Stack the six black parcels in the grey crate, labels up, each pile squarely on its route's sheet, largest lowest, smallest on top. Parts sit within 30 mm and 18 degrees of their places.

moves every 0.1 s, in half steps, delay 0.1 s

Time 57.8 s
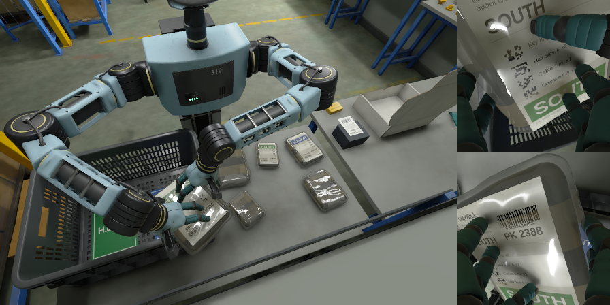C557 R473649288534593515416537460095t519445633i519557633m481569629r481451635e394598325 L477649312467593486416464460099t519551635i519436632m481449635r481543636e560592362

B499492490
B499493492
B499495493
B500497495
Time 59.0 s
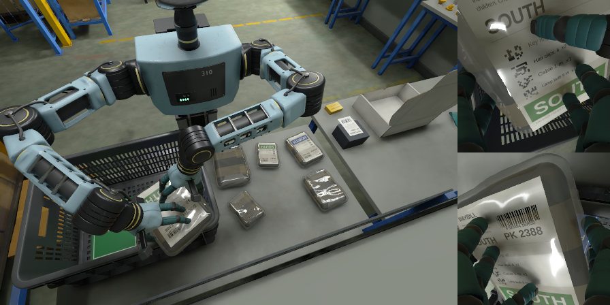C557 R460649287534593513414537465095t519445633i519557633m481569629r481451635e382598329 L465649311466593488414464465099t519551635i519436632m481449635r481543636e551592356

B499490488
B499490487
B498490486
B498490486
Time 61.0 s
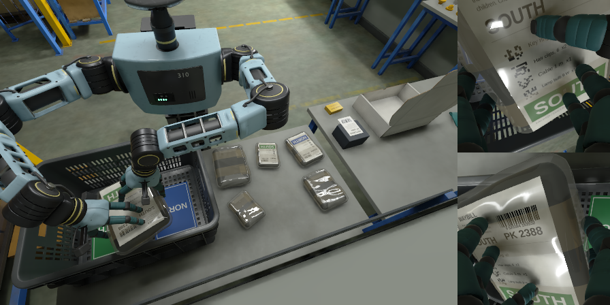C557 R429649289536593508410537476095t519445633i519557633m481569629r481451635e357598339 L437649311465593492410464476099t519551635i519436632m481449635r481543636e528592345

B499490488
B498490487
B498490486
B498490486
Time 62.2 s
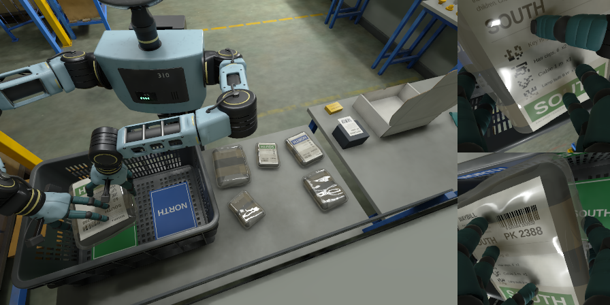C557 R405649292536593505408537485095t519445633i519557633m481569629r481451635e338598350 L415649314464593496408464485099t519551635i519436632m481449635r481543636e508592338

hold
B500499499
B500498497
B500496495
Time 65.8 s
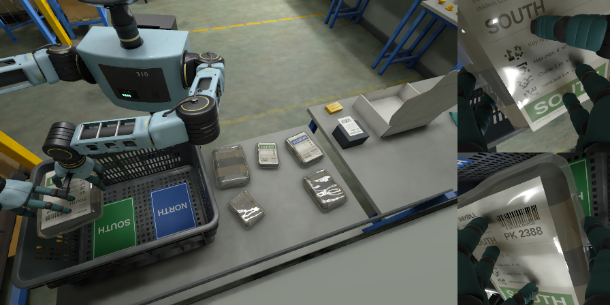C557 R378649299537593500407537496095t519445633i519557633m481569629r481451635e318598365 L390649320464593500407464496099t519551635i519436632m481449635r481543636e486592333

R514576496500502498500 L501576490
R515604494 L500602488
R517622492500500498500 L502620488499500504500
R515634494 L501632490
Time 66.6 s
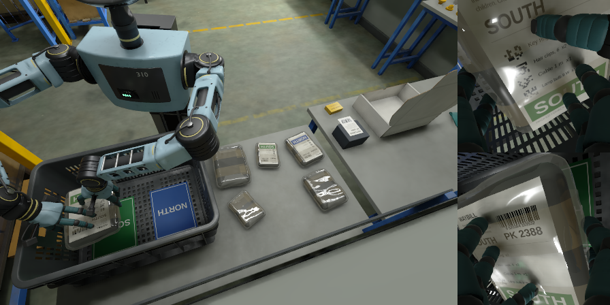C557 R379682296537593501407537494095t519445633i519557634m481569629r481452635e322610359 L391683317464593500407464494099t519551635i519436632m481449635r481543636e483608331

R511648509 L496646501
R511634507 L498634500
R511620507 L498616500
R511596507 L496592501
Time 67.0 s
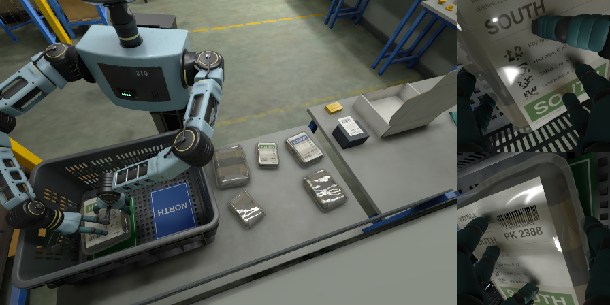C557 R379707296537593501407537495095t519445633i519557634m481568629r481452635e327621356 L391707317464593500407464495099t519551635i519437632m481449635r481543636e479622333

R511572509 L496568501
R511544507 L496544501
R511526507 L496524501
L496510501
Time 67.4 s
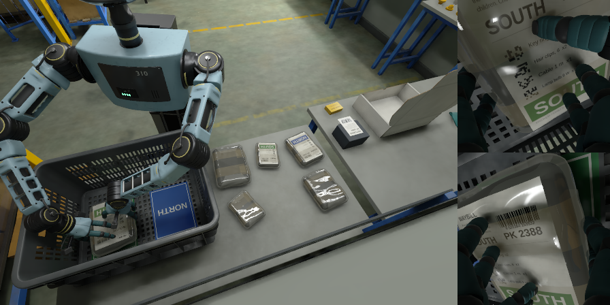C557 R379720296537593501407537495095t519445633i519556634m481568629r481452635e331629355 L392721317464593500407464495098t519551635i519437632m481449635r481543636e475630336

hold
hold
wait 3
Rt500498500i500495501m500483505r500498500 L496494501t500502500i500516504m500505501r500503500
R513494506t500489496i500506497m500495501r500486496 L496492501t500513496i500502500m500491497r500517496
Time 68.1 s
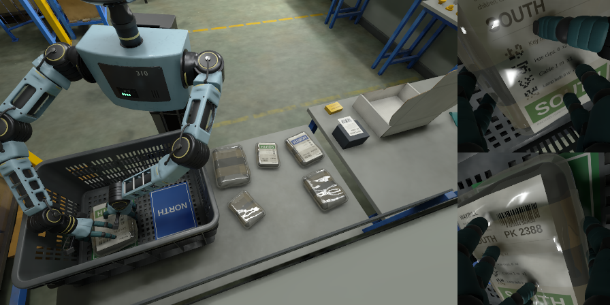C557 R379722296536593500407536495095t519445633i519556634m481568629r481452635e332630355 L392722317464593499407464494098t519551635i519437632m481450635r481543636e475631336

R511490505t500479491i500519492m500507496r500473490 L496490501t500524490i500488494m500476491r500531490
R509486505t500479490i500521490m500510494r500472488 L496486501t500524488i500485491m500473488r500532487
R505476503500502500500i500517491m500510494 L500478500i500486491m500479490
R502462502i500509495m500507496 L502462502i500492495m500489494
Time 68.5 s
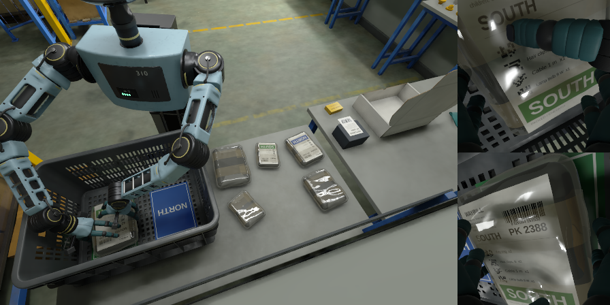C557 R380721296537593501407537495112t519426626i519571628m481574626r481430628e332630355 L391721317463593499407463495112t519573627i519428627m481431629r481568629e475631336

R502434502m500503498 L502434502i500497498
R502404502e471446506 L502404502
R502368502m500499500e465430509 L502370502e527420478
R502344502e464422515 L503346504
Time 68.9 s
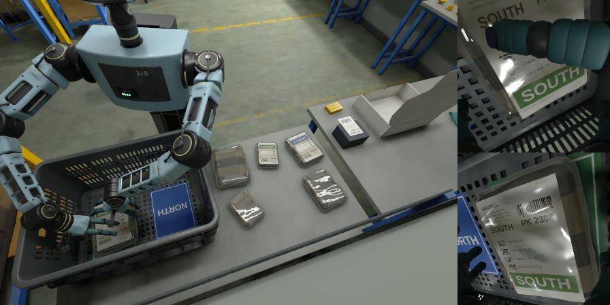C557 R380712296537593500407537496112t519421623i519579623m481580622r481421623e328624356 L391712316463593499407463496112t519579623i519420623m481421623r481579623e477625334

R503332504e470424514 L503330504
R503328504 L503328504
R503328504 L503326504
R502326502 L502328502
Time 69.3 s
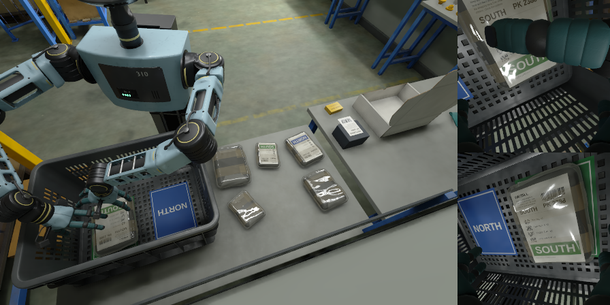C557 R381687296537593500407537496112t519421623i519580623m481579623r481421623e322612359 L391686316463593498407463496112t519579622i519420623m481421623r481579623e483610331

R502340502 L502340502
R503358504 L501360504
R503394504 L501392504
R503424504e506470499 L502424502
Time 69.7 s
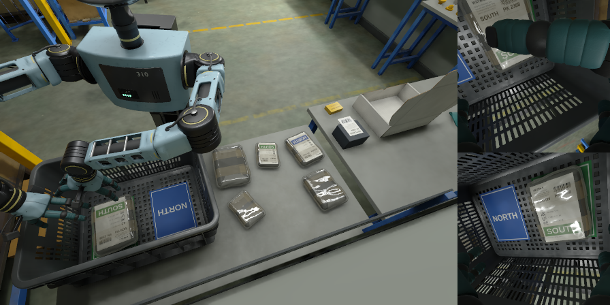C557 R380663296537593500407537496112t519421623i519580623m481579623r481421623e320602362 L391663316463593498407463496112t519579622i519420623m481421623r481579623e486598332

R502458502 L502458502
hold
hold
hold
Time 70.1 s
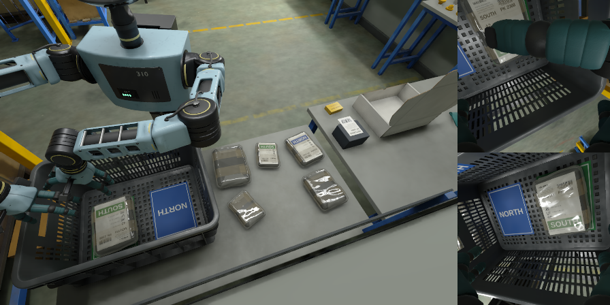C557 R380651296537593500407537496112t519421623i519580623m481579623r481421623e320599362 L391651316463593499407463496112t519579622i519420623m481421623r481579623e486594333

hold
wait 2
R505498503 L506498503
hold
hold
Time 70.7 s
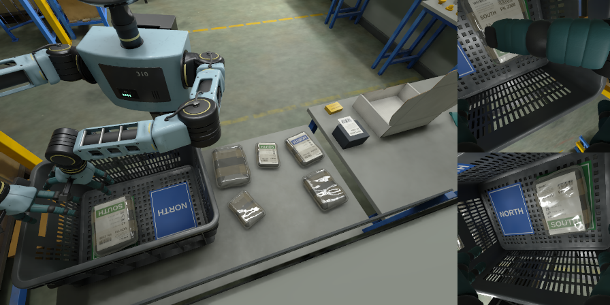C557 R380651296537593500407537496112t519421623i519580623m481579623r481421623e320598362 L391650316463593499407463496112t519579622i519420623m481421623r481579623e486594333

hold
hold
R502486502 L502486502
R502468502 L502470502
R502438502 L502438502
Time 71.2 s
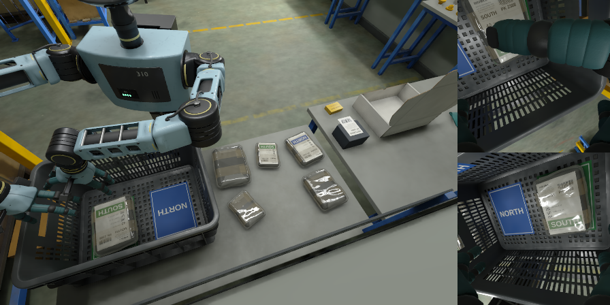C557 R381650296537593500407537496112t519421623i519580623m481579623r481421623e320598362 L391650317463593499407463496112t519579622i519420623m481421623r481579623e487594333

R503408504 L503408504
R503376504 L503376504
R503352504 L503352504
R503338504e535438491 L503338504e479436525
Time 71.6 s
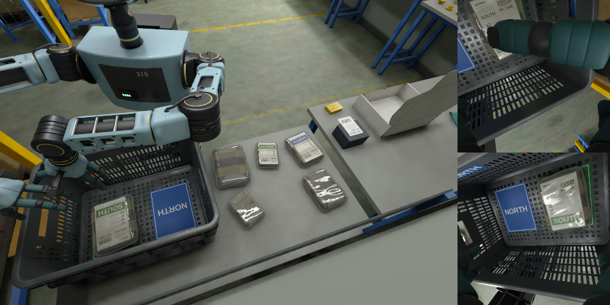C557 R381638296537593500407537496112t519421623i519580623m481579623r481421623e321594362 L391637316463593499407463496112t519579622i519420623m481421623r481579623e487589334

R505334503e543434490 L503334504e472434530
R505336503e551432487 L503336504
R505338503e561434485 L503338504
R505338503 L503338504
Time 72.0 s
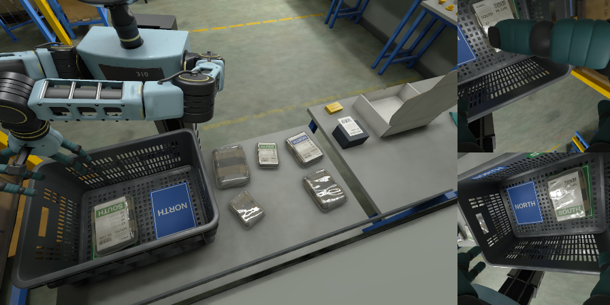C557 R381611296537593500407537496112t519421623i519580623m481579623r481421623e327584361 L391611316463593499407463496112t519579622i519420623m481421623r481579623e483578339

R503340504 L502340502
R505360503 L503360504
R505386503e595444485 L503384504
R505414503502500500500e595442499 L503412504
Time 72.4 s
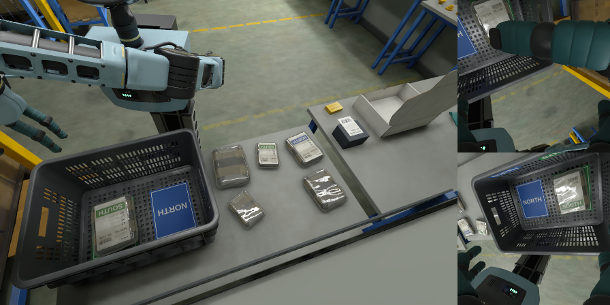C557 R380585296537593500407537496112t519421623i519580623m481579623r481421623e339573359 L391585316463593499407463496112t519579622i519420623m481421623r481579623e473569346

R504440501e586448506 L502440502
R505464503500500502500e572456512 L502462502
R505476503500500502500e568464513 L502474502
R503478504496500501500e558472512 L503480504
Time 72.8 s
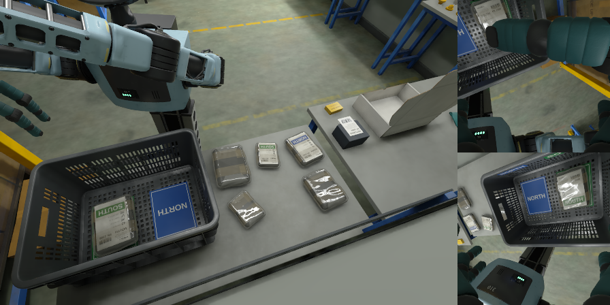C557 R381574296538593502407538496112t519421623i519580623m481579623r481421623e353564359 L391573316463593499407463496112t519579622i519420623m481421623r481579623e463565353

R498480502e541482506
R499486504e520494501
R501496504498502500500e508502497
Re501504496
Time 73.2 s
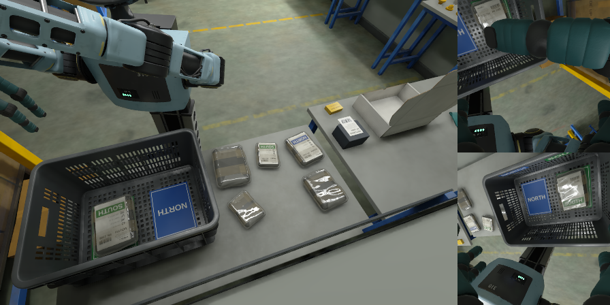C557 R381570296537593501407537495112t519421623i519580623m481579623r481421623e360560361 L391570317463593499407463496112t519579622i519420623m481421623r481579623e460565356

hold
hold
hold
L505500503
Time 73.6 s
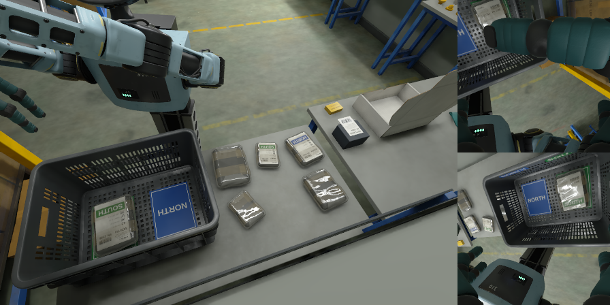C557 R381570296537593500407537496112t519421623i519580623m481579623r481421623e360560361 L391570316463593499407463496112t519579622i519420623m481421623r481579623e459565356

hold
L508502503t500510494i500491494m500491494r500510494
L521508503
L545518502500500498500t500507496
L577534503499500496500
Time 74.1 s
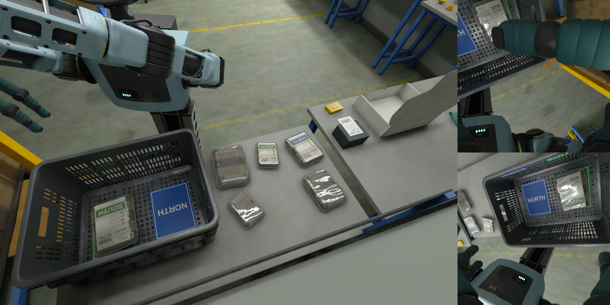C557 R380570296537593500407537496112t519421623i519580623m481579623r481421623e360560361 L392571316463593499407463496112t519587618i519414619m481414619r481587619e461565355

R505506505500500502500 L609550503501500494500
R503518510501500504500 L636562503501500492500
R501542518501502506500e447480540 L652570503501502490500
R496574531501504510500e415480556 L658574504502502488500
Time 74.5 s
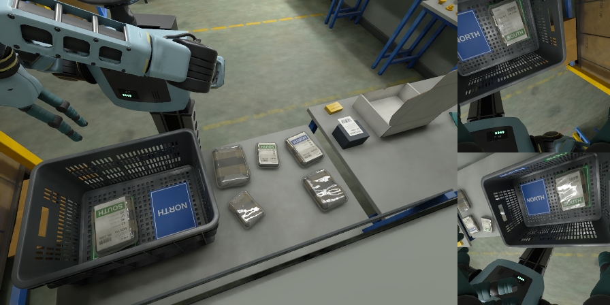C557 R381572296536593501407536496112t519421623i519580623m481579623r481421623e359559362 L409579316466594498406466496112t519589617i519413618m481414618r481589617e484566346

R494606543500504514500e393496559 L658576504502502488500
R491632554499504518500e382518551 L656576504502502488500
R492650560499504520500e384542536 L658576502502500488500
R494658561499504522500e392562519 L660576502502500488500
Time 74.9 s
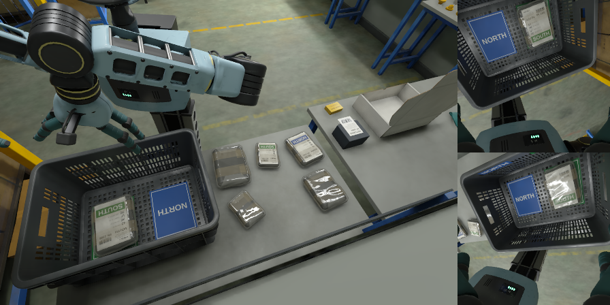C557 R379590303529596500404529499112t519421623i519580623m481579623r481421623e343558372 L435592316471596499404471497112t519589617i519413618m481413618r481589617e509574345

R494660561499506522500e409566511 L660576500502500488500
R494662561501506522500e426564506 L660576502502502488500
R492662562501506522500e444558502 L660576502502502488500
R492664562503506522500e455556496 L660574502500502488500
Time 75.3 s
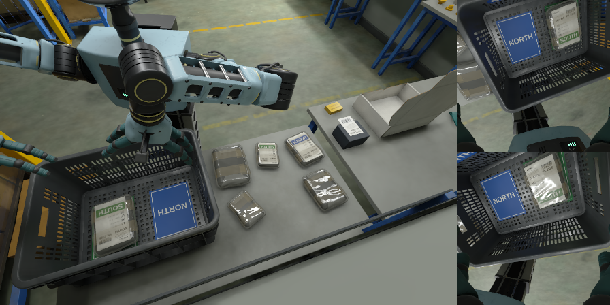C557 R378617312516599499401516503112t519421623i519580623m481579623r481421623e327567376 L461604316477597499403477497112t519589617i519413618m481413618r481589617e530584351

R492656560503504522500e466554489 L658574502500500488500
R491644554503504520500e473554484 L658576500500500488500
R492620546502504516500e481550480 L658576500502500486500
R495588535502504512500e488538484 L658576500500502486500
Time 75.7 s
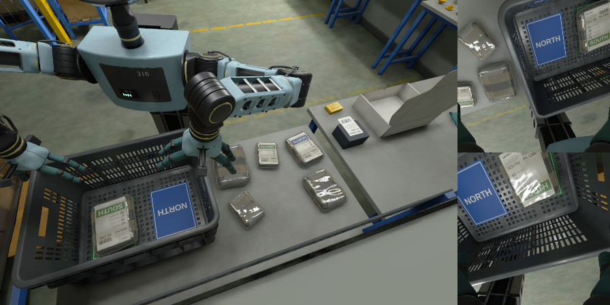C557 R376642321504600500400504506112t519421623i519580623m481579623r481421623e320576375 L487617316482598499402482497112t519589617i519413618m481413618r481589617e544594364

R497556523e494522489 L660574502500502486500
L660574502500500488500
R499510506500500502500 L660574502500500488500
L660576502500500488500
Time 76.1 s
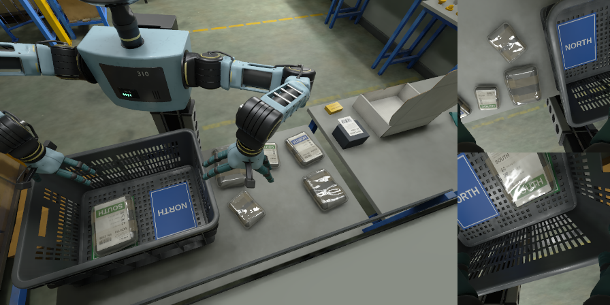C557 R376652324500600501400500507112t519421623i519580623m481579623r481421623e318581373 L513629315488599500401488498112t519589617i519413618m481413618r481589617e552602377

R498500502 L658576502500500486500
L660576502500500486500
L654572501500500488500
L641566500500500488500
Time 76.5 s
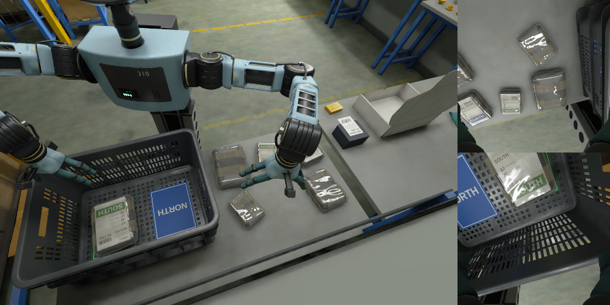C557 R376652324500600501400500507112t519421623i519580623m481579623r481421623e318581372 L539642315494600500400494498112t519589617i519413618m481413618r481589617e555607387

L617554502501502490500
L587540504
L557524502499500494500
L529512502
